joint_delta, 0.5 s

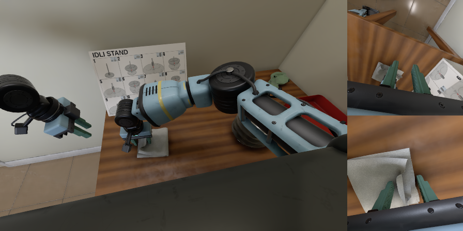R joints 103 -4 -111 76 87 -70 88, 441 69 13, 0 -4 -100, 9 100 -4, 50. L joints 118 58 -108 113 96 -64 -29, 457 241 144, 5 -25 -97, 99 16 1, 30. Torso joints 456. Base. Camera 155 -14 563, 58 -12 -80, -20 -98 0

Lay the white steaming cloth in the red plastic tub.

R499504494504500491501471 L501500500500501499500500
